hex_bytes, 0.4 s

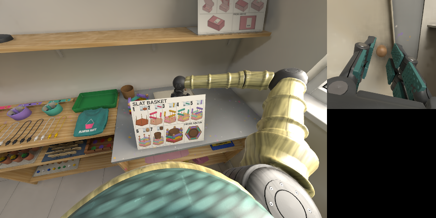R 100 615 579, 0 100 0, -23 0 -97, 31. Base. Head -20 47. Camera 658, 0 73 68, 100 0 0

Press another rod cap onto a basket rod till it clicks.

7F87F9858800800800B8B800800800800800
